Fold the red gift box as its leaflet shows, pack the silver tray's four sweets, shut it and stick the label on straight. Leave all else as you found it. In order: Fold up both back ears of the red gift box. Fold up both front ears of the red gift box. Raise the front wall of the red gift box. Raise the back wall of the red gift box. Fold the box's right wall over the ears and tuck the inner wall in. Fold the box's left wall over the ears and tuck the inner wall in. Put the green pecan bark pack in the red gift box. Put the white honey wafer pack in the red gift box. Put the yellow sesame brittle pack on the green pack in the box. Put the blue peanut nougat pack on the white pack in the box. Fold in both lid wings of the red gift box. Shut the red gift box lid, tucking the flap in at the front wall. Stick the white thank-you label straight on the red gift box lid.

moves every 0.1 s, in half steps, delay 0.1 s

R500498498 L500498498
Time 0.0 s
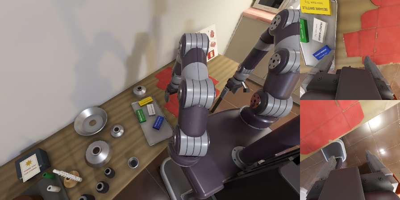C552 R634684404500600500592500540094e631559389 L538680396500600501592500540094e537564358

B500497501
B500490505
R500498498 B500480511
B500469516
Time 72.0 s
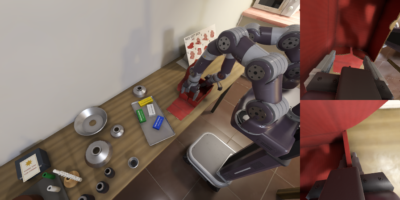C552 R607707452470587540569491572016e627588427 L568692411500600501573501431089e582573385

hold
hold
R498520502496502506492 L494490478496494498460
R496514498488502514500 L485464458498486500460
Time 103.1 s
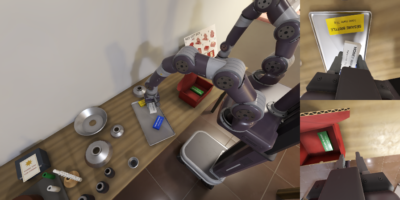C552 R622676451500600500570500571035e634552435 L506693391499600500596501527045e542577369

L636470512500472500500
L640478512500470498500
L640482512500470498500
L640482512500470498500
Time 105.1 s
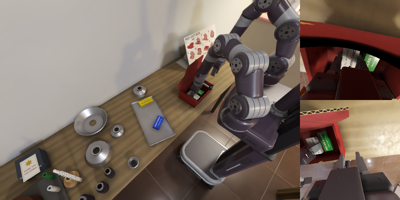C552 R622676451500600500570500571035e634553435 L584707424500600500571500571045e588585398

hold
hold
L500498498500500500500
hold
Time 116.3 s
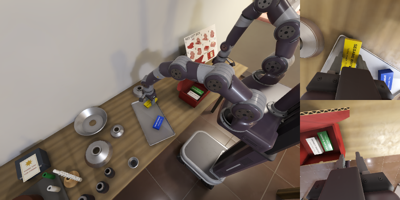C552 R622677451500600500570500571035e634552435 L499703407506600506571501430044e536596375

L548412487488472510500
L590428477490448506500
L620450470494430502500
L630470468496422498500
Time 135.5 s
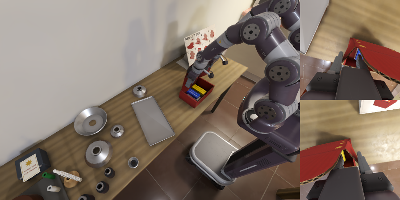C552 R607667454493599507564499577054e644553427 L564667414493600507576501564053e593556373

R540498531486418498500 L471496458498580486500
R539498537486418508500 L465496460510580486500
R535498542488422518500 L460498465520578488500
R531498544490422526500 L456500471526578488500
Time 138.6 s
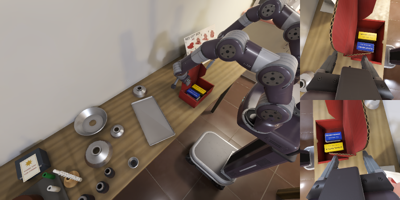C552 R596667460451582470431485571076e650565444 L558667426531582548568516429076e576569368

L516498508
R498498494
hold
R500498498500500500497
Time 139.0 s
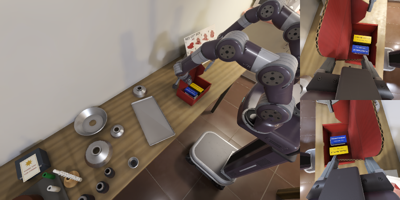C552 R595667458449580469431484571076e650565444 L560667427533580549568515429076e576569368

hold
hold
hold
hold
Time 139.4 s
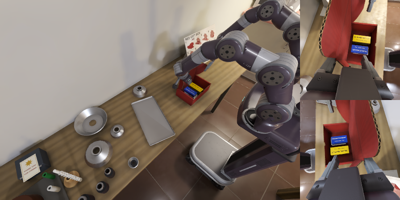C552 R594667458450580469431484571074e650565444 L560667427533580549568516429076e576569368

hold
R504498498500500500503
hold
R502498498
hold
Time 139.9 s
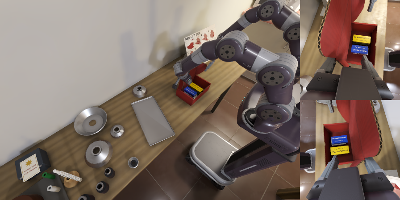C552 R595667458450580468431485571077e650565444 L560667427533580549568516429076e576569368

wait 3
R522500522508504494500 L478498478492498508500
R547500547516506486500 L451498457484498516500
R561498559520506480500 L439496443480496520500
R561496559520506480500 L439496443480496522500
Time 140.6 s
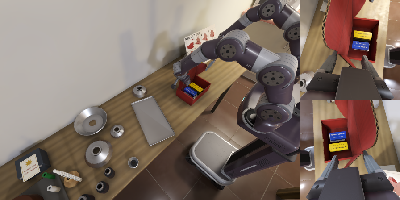C552 R600667464454585475432484571077e653563444 L553667422527586544568516428076e575567366

R543496555518504482500 L441496461482496518500
R517496550512502488500 L450496487488498512500
R488500536 L464498512
R474500522500500500500 L478500526500500500500
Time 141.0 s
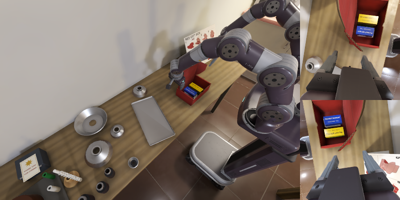C552 R607667475463592485432484571077e654563446 L542666416517592536568516428076e573567365

R480498508 L492500518
L500498506
R502496498 L502496498
hold
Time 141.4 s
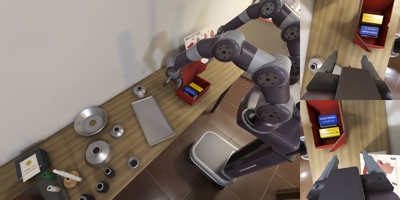C552 R603667477462591485432484571077e653564447 L540666420517592536568515428076e572568366

hold
hold
R500500500 L500500500
R500500500
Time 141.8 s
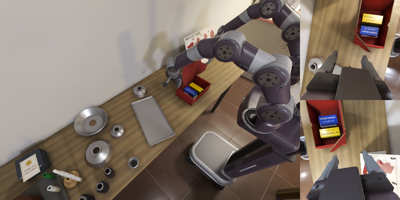C552 R603667477462591485432484571077e653564447 L540666420517592536568516428076e572568366

hold
hold
R486498484494500504477 L516500516506500494478
R472498470490498510500 L530500530510502490500
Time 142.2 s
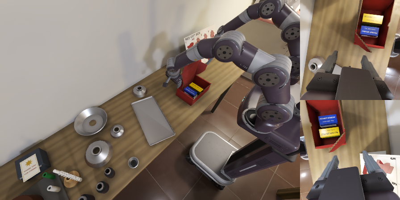C552 R602667476462591483432484572069e652564447 L541666421518591537568516429059e572569367

R474500464490498510500 L538502525510502490500
R486500464492498510500 L536500512510502492500
R489498462492498510500 L536498510510502492500
R485498462490498510500e490502502 L538498513510502490500e502506502
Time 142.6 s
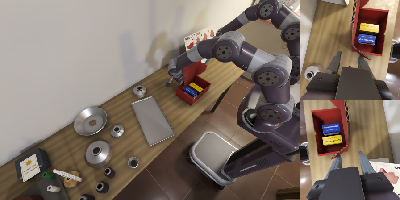C552 R598667469456587477432484572054e651565446 L548667425525587543568516429054e574570368

R480498464490498510500 L538498519510502490500e504510508
R478500466490498510500 L536500522510502490500e502510510
R478502466490498510500 L534502522510502490500e500512510
R478498472492498508500 L526498520508502492500
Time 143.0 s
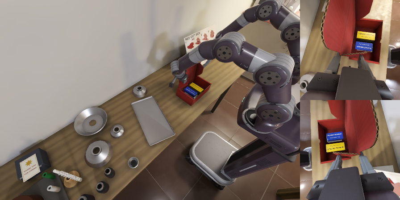C552 R593668463450582471432484572054e649566446 L555667429531582548568516429054e574571369

R486498478494498506500 L520498514
L520500512
R488502480
hold
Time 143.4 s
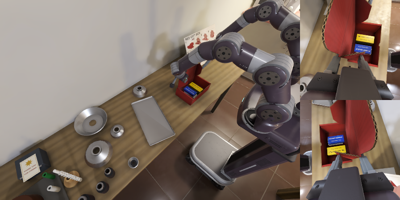C552 R593667463447579470434484574054e650567446 L555667430532580551570516431054e574571369

R490502482500492498460 L518502510500506498460
R496502488500492498460 L514502504500506498460
R500502492500492500460 L508504498500506500465
R502504492500494500481
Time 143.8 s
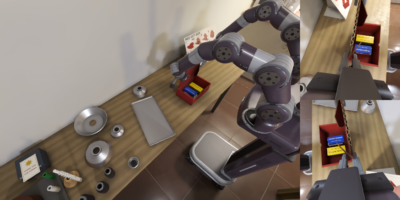C552 R593667463447579469433484573007e650567447 L556666429533579551570516430015e574571369

R500506494 L504504502
hold
hold
hold
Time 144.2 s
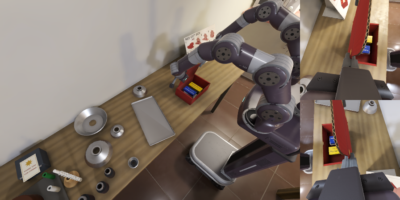C552 R593667462448579468431484571004e650567447 L556667429534580550568516428005e573572369

hold
R508502490 L510502492
R516502484 L516502484
R524502476500502498500 L524500476
R526500474 L526500472
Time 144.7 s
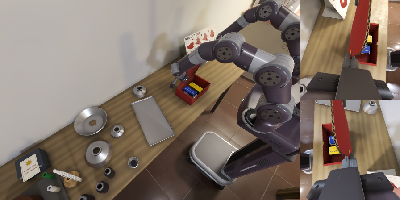C552 R595667460448579468431483571004e651566446 L557667427533580551568517429005e575570367

R520500480 L518500478
R512500490 L510500488498500500500
R506500496
L502500498
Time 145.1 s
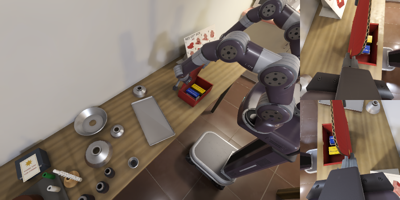C552 R598667457448579468431484571004e652564445 L561667424534580550568516428005e576568366

hold
hold
R522474518510504490540
R539446539518508480540
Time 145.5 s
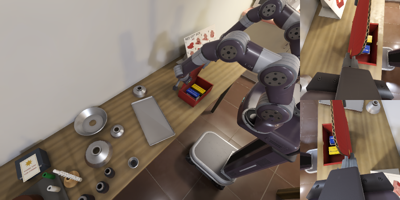C552 R600666458450581469431485571015e653563444 L561667424535579550568515428005e576569366

R527422556532510470540
R501418558541512461516
R469418556551514457500
R443424545553514457500
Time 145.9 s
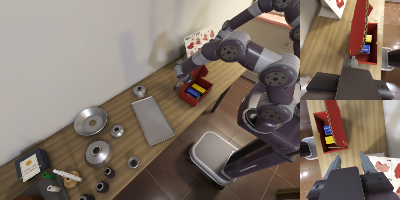C552 R601650470471596497433482572060e654550433 L561667424534580550568515428004e576568366

R424442501540510471500
R415462457524506486500
R419478427
R421486417
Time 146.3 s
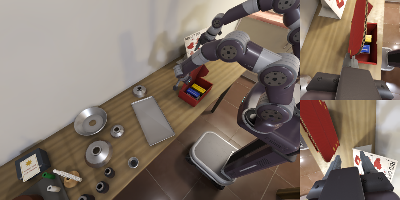C552 R584642464484597516433478571060e644550424 L561667424535580550568515428004e576568366

R427490421500500500500
R439492425
R477496424
R515506424498500500500
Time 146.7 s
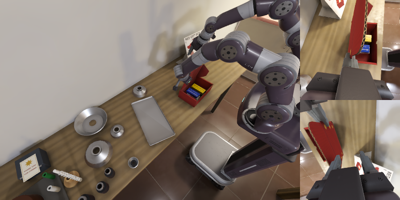C552 R572640449485597517434478571060e638552416 L561667424535580550568515428004e576568366

R537520435490500492500
R539534451482500484500
R534552466478500482500
R526564474478500484500
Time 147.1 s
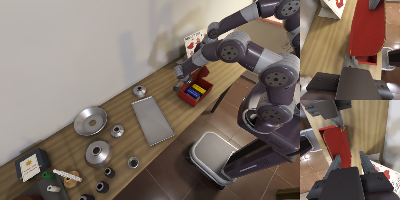C552 R579646438493599508432490573060e638552414 L561667423535579550567516428004e576569366

R516568484484500488500
R508558492492500492500
R504524498498500498500
R502490500500500504500 L502500500
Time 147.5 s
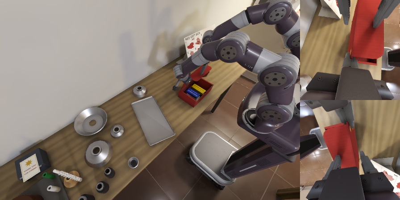C552 R581656436500600500432500573060e633557416 L561667423535580550567516428004e576568366

R502484500
R502492500
hold
hold
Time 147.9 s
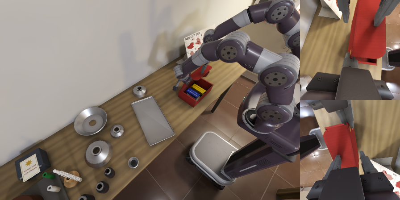C552 R581654436498600500432499573060e635556416 L561667423535580550567516428004e576568366

L474516480486492512540
L455532459474488520540
L485556442466490516540
L533562442468496506521
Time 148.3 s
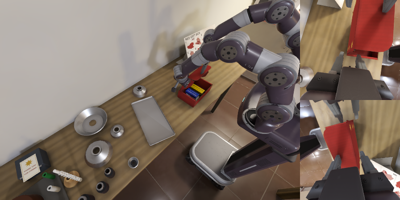C552 R581654436498600500432499573060e635556416 L556673417526588540570512429049e576568366

L559566443472498500500
L557562453478498500500
L542556475486498500500
L526550496
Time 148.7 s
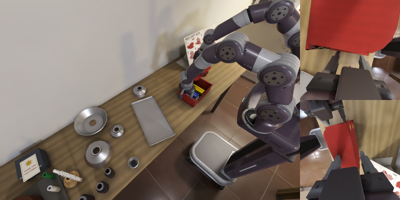C552 R581654436498600500432499573060e635556416 L566686408525593526571501430061e577572369

L512538504
L504522504
L502514500
L502512498
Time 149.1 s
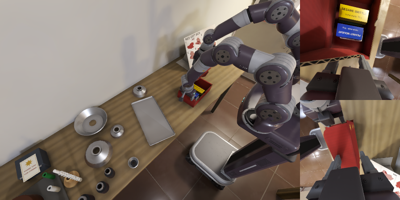C552 R581654436498600500432499573060e635556416 L567691408525593526571501430060e576576371

L502512498498500500500
hold
hold
R506516492502494498500
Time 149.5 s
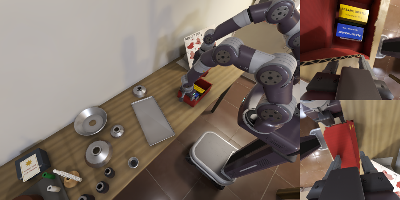C552 R581654435498600500432499573060e634556416 L567691408525593526571501430060e576577371

R510532480500490496500
R520538472
R526536470
R528542470
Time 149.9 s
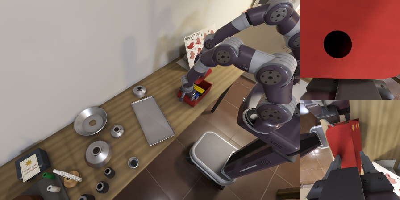C552 R585661431500600500429501570060e633557415 L567691408525593526571501430060e576577371

R524550474
R514556484
R506558492
R498552498
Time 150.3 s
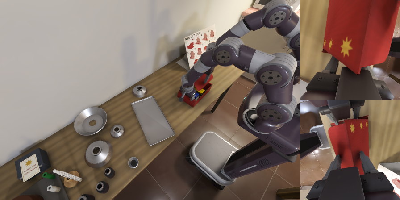C552 R589672427500600499429501570061e631561414 L567691408525593526571501430060e576577371

R496546502
R498538500502500502497
R502532496
R508528492500500500509
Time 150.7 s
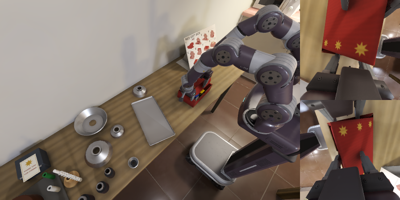C552 R590679426499600501429498570059e628565414 L567691408525593526571501430060e576577371

R510528490
R510528490
R510524490
R506516494
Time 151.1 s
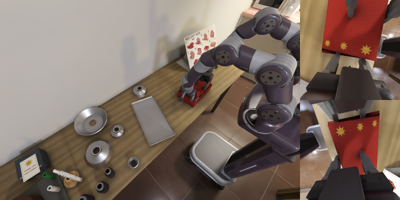C552 R592683424499600501428498570062e627567413 L567691408525593526571501430060e576577371

hold
hold
hold
hold
R502518498496500498524 L486484470494500504500
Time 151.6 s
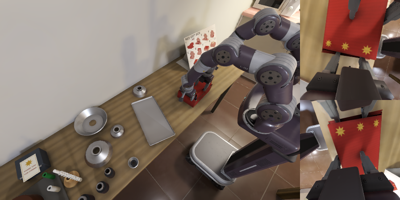C552 R592684424499600501428498570062e627567413 L567691408525593526571501430060e576577371

R502530496 L469458438490500510500
R504534496 L457442407486498520500
R506528496 L456444379480498530500
R506522496 L458446367478498536500
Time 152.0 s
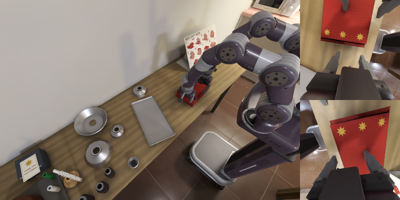C552 R592689423500600500428500570086e624572414 L560684394516597520572503430061e578564361

R504516498e496512502 L460448367481498538500e523430440
R504510500e500510502 L462448367487500542500e529434434
R504502500 L464446370493504548500
R506482500 L473450390501506548500
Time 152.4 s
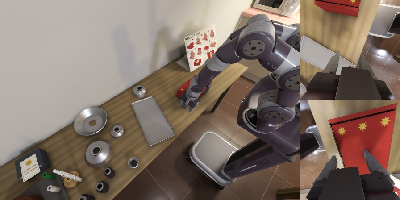C552 R592692423499600500428500570086e624573414 L552673367487599510569516430061e585551347

R510458500 L479454412507508544500
R514444502 L479456422511512542500
R538450499498500496500 L487452460527514542500
R568458499496500494500 L502450504545518537500e511498444
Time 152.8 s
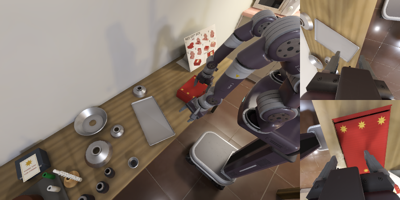C552 R594684423500600500428500570086e629565414 L547663351459589519556541428061e591545334

R586466499494500494500 L527456542560522521500
R592472499494500494500 L543462559566522505500
R592476499494500492500 L551470561566520493500e455532453
R592476501494500492500 L549476549558516489500
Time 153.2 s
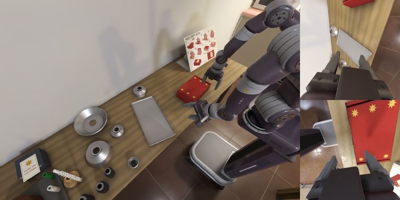C552 R612677423504600496428506570086e639557415 L552655359455568558540574445061e586549324

R594476499494500492500 L532484528536510492500
R594476499494500492500 L514492510
R594476499494500492500 L506496502504500500500
R592476501494500492500 L504498502
